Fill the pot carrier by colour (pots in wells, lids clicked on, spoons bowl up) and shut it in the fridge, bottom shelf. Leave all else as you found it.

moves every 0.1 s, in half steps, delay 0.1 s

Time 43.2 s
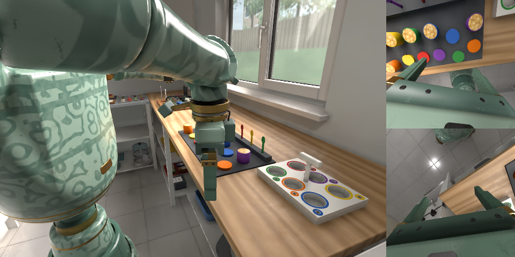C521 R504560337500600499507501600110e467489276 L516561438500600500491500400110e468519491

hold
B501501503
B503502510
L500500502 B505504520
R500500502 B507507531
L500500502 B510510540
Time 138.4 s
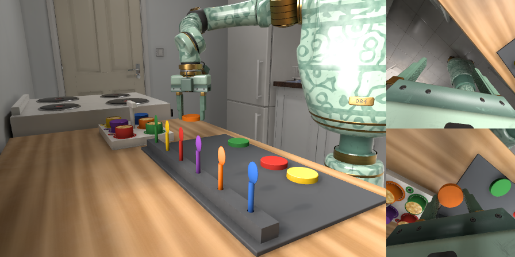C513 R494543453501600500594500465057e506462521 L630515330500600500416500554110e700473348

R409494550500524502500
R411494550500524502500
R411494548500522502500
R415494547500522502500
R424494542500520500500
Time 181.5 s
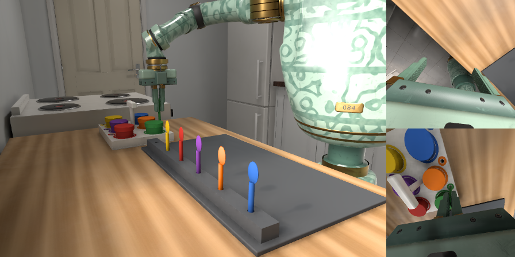C513 R472539466500600500592500540006e506457525 L609515308500600500416500554110e678473326

R502510502
R500506500
R500504500
hold
hold
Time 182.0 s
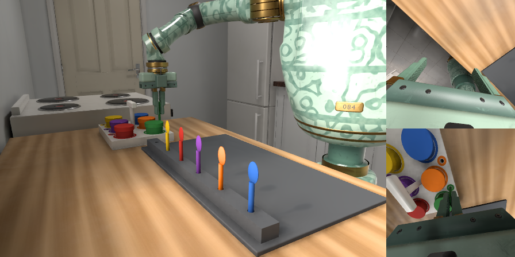C513 R472541466500600500592500540006e505457525 L609515308500600500416500554110e678473326

hold
R500508500
R500516500
R500520500
R500518500500500500510
R502512500
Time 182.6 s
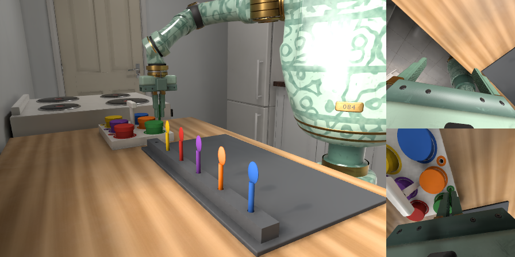C513 R472545465500600500592500540009e504458524 L609515308500600500416500554110e678473326

hold
hold
R500496502
R500484500
R501470496
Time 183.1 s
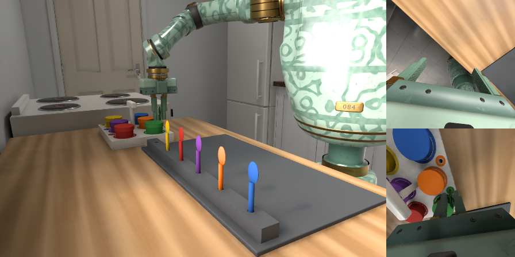C513 R472545466500600500592500540016e504458524 L609515308500600500416500554110e678473326

R506464475
R510466449500500500509
R513472421500498500500e460512461
R516476401
R517476393500496500500
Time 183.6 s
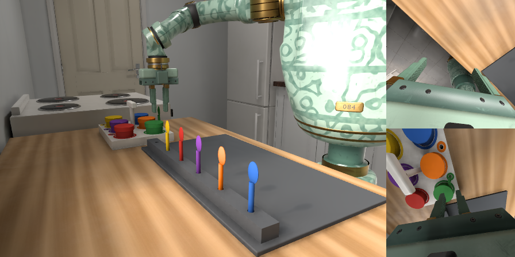C513 R475537453499600500591501541025e496459516 L609515308500600500416500554110e678473326

R522476392
R521478394500498498500
R519478394500498498500
R519478394500496500500
R519478398e465500405
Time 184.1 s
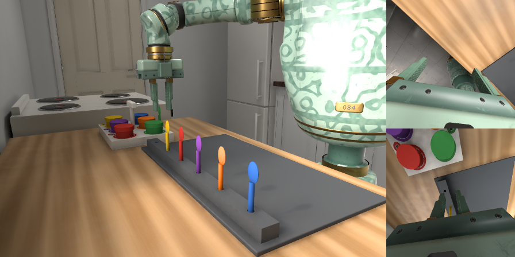C513 R479531427500600501591500543025e484461498 L609515308500600500416500554110e678473326

R517484410498498500500
R512494427498498500500
R507512459
R503522482
R501518496
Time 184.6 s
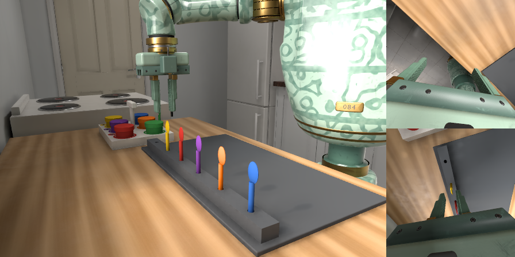C513 R483530405500600501590500545025e478462476 L609515308500600500416500554110e678473326

hold
hold
hold
R502508500
R504520501
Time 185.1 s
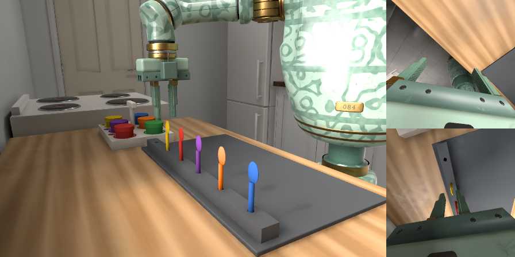C513 R484532404500600500590500545025e478463476 L609515308500600500416500554110e678473326

R502534500
R502544500
R502540500
R502530502
R500520502
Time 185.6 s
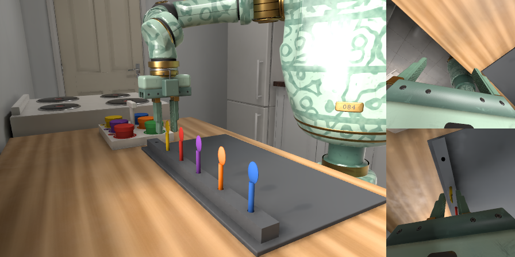C513 R484542404500600500589500545025e478466475 L609515308500600500416500554110e678473326

R500514502
R500506500
hold
hold
R502498502500500500482
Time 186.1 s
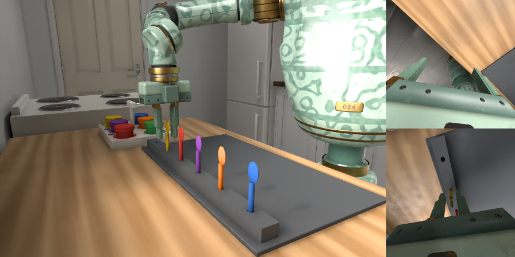C513 R484544404500600500590500545025e478467474 L609515308500600500416500554110e678473326

hold
R500500500
hold
hold
R500500500500500500497
hold
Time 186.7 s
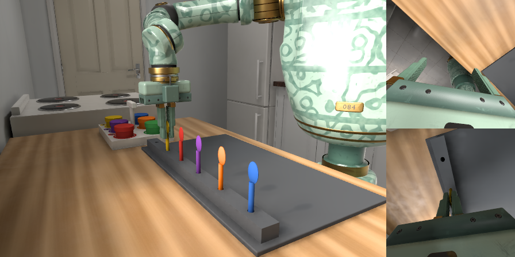C513 R484544404500600500590500545007e478467474 L609515308500600500416500554110e678473326

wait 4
R500500502
hold
hold
hold
R500486500
R500472500
R500456502
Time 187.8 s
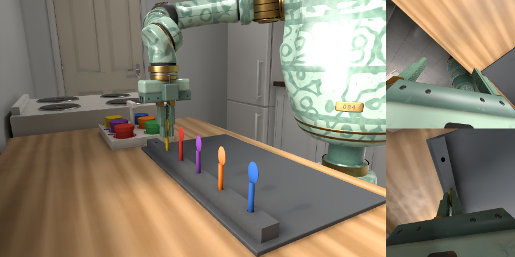C513 R484541404500600500589500545006e478466475 L609515308500600500416500554110e678473326

R499450506
R490462515500496500500
R479480527500494500500
R462488548500492500500
R449488567500490500500
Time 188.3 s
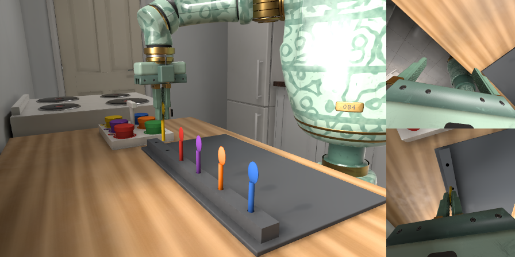C513 R480533409500600500588500547006e479464480 L609515308500600500416500554110e678473326

R439486579500488500500
R434486584500486500500
R434486584500486500500
R436486585502486500500
R434486584502486502500
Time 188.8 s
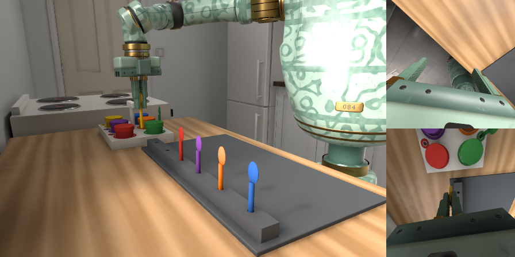C513 R461529432500600500581500559006e486460500 L609515308500600500416500554110e678473326

R434486584500486502500
R434486582500486502500
R434486584500484500500
R436486585502484500500e513500522
R436486583502486502500e511502518
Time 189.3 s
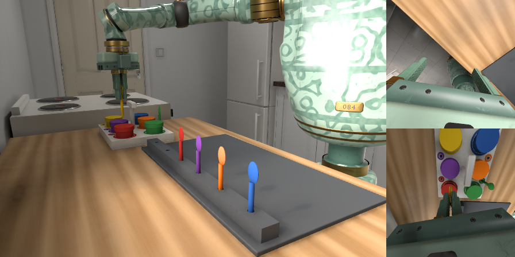C513 R443526455501600500572500569006e491459509 L609515308500600500416500554110e678473326

R434486582500486502500e506502511
R434486582500486502500e501500504
R441490576502486502500e497502495
R451496563502486500500
R462506548502488500500
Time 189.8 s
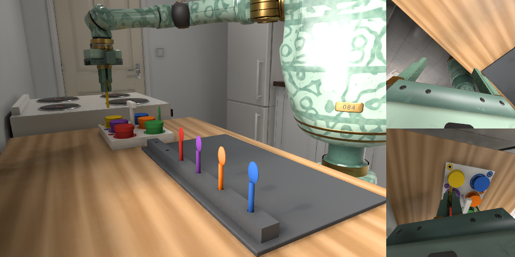C513 R427523475501600500562500578006e491459509 L609515308500600500416500554110e678473326

R470518536
R477544527
R483564519500500502500
R490560511
R497540504
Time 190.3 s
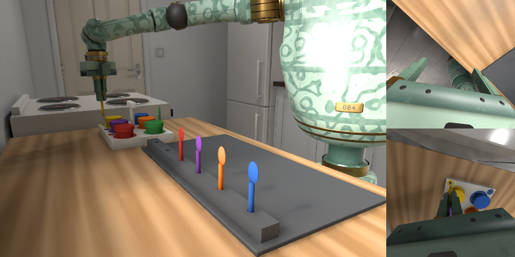C513 R421535482501600500560500580006e488461504 L609515308500600500416500554110e678473326

R500518502
hold
hold
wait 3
R502498498
hold
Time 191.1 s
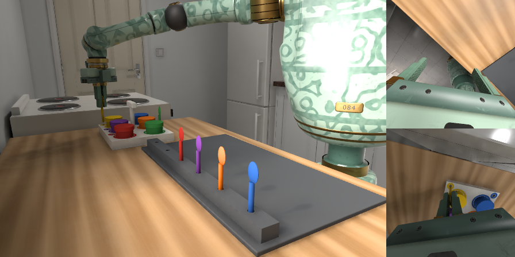C513 R421537482500600500560500580006e487461503 L609515308500600500416500554110e678473326

hold
hold
R500504502
R498510500
R498512500
R500510500
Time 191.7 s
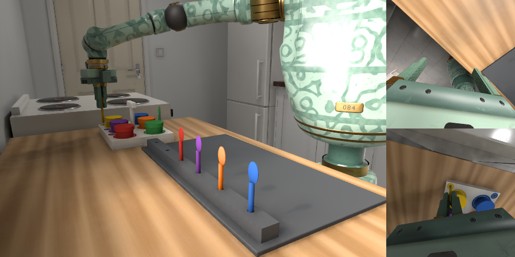C513 R421539482500600500560500580006e487462502 L609515308500600500416500554110e678473326

R502508500
R502506500
hold
hold
hold
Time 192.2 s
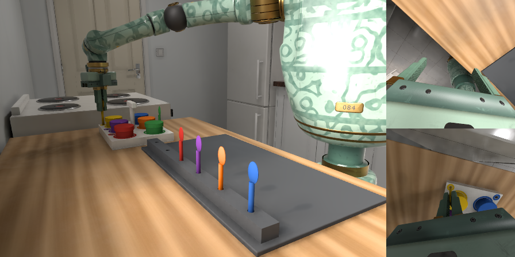C513 R421541482500600500560500580006e487462502 L609515308500600500416500554110e678473326

R500508502
R500516502
R500520500
R500518500502498502510
R500510500
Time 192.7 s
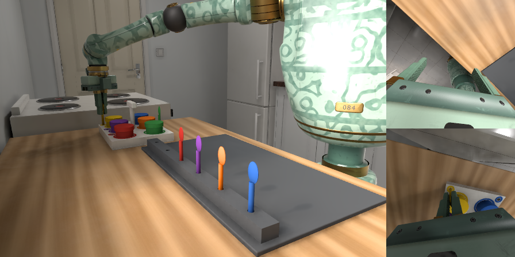C513 R421544482500600500560500580006e486463501 L609515308500600500416500554110e678473326

R502502500500500500500
hold
R500498500
R500486500
R502474498
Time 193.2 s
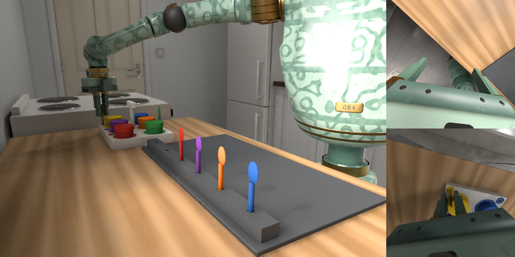C513 R421545482500600500560500580016e486463501 L609515308500600500416500554110e678473326

R510468489500502500500
R520472477500504500509
R531482458500506500500
R544490440500508500500
R555494426500510498500
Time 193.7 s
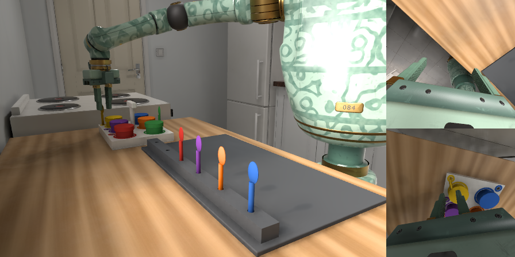C513 R427538473499600500563500577025e489460506 L609515308500600500416500554110e678473326

R562494419498512498500
R564492415498512498500
R564492415500512498500
R564494415500512498500
R564494417500512498500
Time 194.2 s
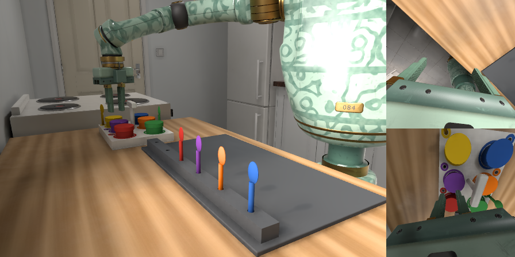C513 R444536451499600501571500570025e488460505 L609515308500600500416500554110e678473326

R564494415498512498500
R564494415498512500500
R564494415500512500500
R562492415500512498500e475504451
R562492415500512498500e476500446
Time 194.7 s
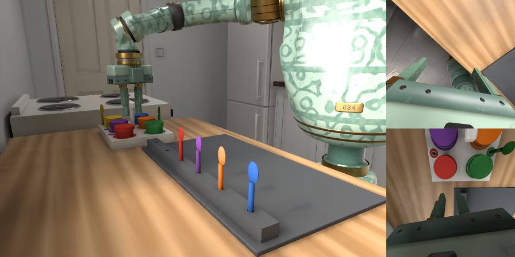C513 R462535428500600500579500561025e484462496 L609515308500600500416500554110e678473326

R564492415500512500500e477500440
R564494415500512498500
R562492415498512498500
R564492415498512500500
R564492417500512500500
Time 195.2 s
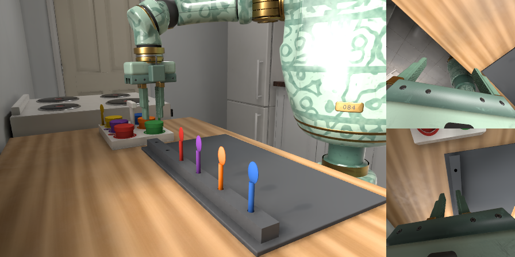C513 R477533407500600500585500553025e479462481 L609515308500600500416500554110e678473326

R562492419500510498500
R554494428498510498500
R541496446498508500500
R526496468e502494462
R512498486500502500500e501492480
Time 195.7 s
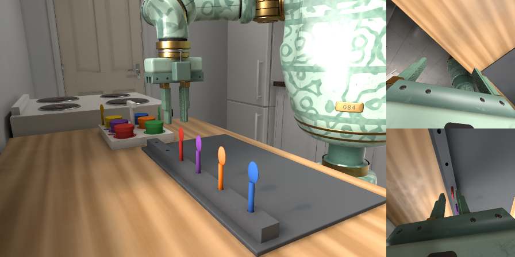C513 R492531389499600501589500546025e478462459 L609515308500600500416500554110e678473326

R505498497
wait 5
R500500502
hold
hold
hold
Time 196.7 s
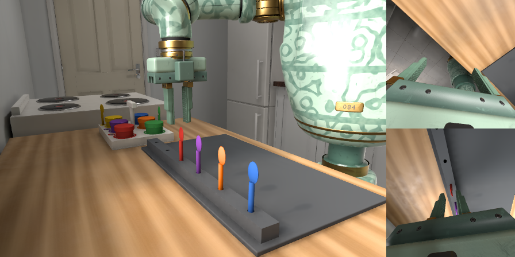C513 R492531388500600501589500545025e478462458 L609515308500600500416500554110e678473326

R502510498
R502520498
R503534496
R503544496
R502542498
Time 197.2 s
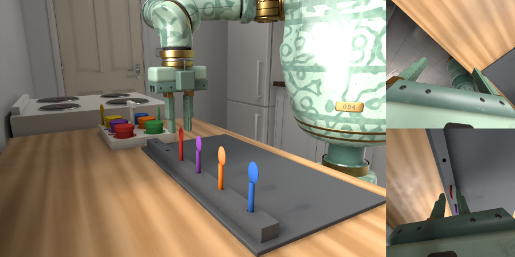C513 R493538387500600501589500545025e478465456 L609515308500600500416500554110e678473326

R500530500
R500520500
R500512500
R502506500
hold
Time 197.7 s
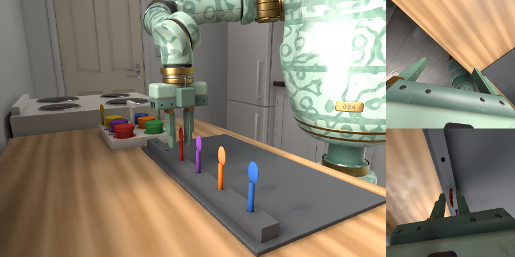C513 R493544387500600501589500545025e478468456 L609515308500600500416500554110e678473326

hold
R500500502498500500482
hold
R500498500500500500500
R500498500
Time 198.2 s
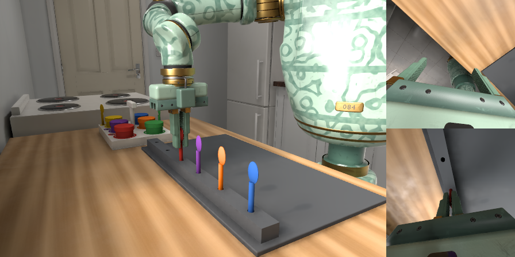C513 R493544387500600500589500545007e478468456 L609515308500600500416500554110e678473326

hold
R502500502500500500497
hold
hold
hold
R500484500
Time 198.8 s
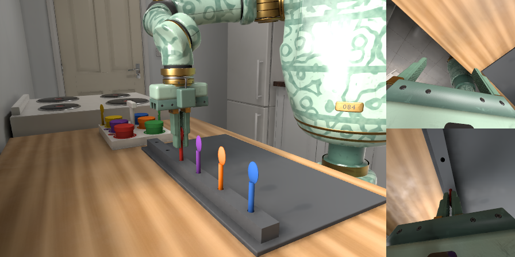C513 R493544387500600500589500545006e478468456 L609515308500600500416500554110e678473326

R500466500
R500446500
R497436506
R482446521
R465464541
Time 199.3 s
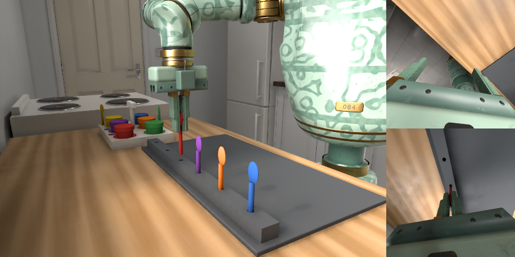C513 R492532388500600500589500545006e478462460 L609515308500600500416500554110e678473326

R447478562500498500500
R433484576
R427488585500498500500
R427488585
R426488583500498500500
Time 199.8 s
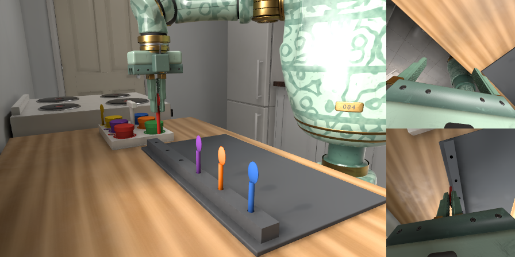C513 R476527406500600499589500546006e479461481 L609515308500600500416500554110e678473326

R425488585502498500500
R425488585502498500500
R426486583500498502500
R428488583500498502500
R428488583
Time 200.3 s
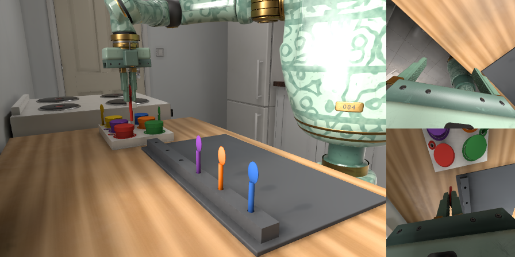C513 R457524426500600500588500548006e483460495 L609515308500600500416500554110e678473326

R430498582502498500500
R435514575
R451542555500498502500
R471566532
R488562514
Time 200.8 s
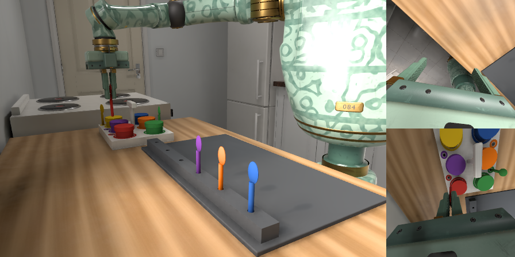C513 R439529447501600499587500550006e486460501 L609515308500600500416500554110e678473326

R497544504
R500522500
hold
hold
hold
hold
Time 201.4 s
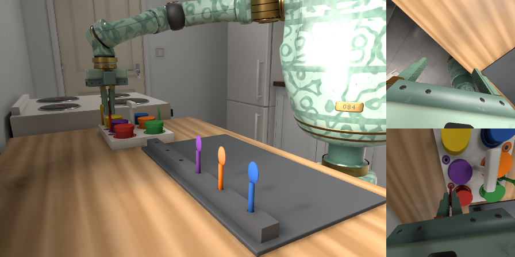C513 R438537448500600500587500550006e485461500 L609515308500600500416500554110e678473326

hold
R502498498
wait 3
R500506502
R500510502
R500512502
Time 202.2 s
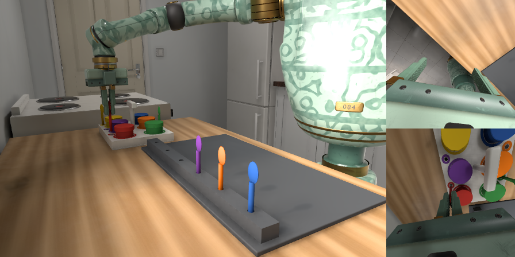C513 R438538448500600499587500550006e485461499 L609515308500600500416500554110e678473326

R502512502
R502510502
R500506500
R500504500
hold
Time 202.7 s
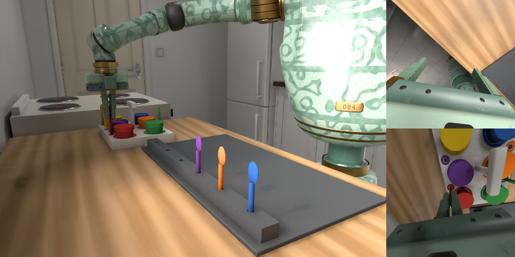C513 R438541448500600500587500550006e485462499 L609515308500600500416500554110e678473326

hold
hold
R500508500
R500516500
R500520502
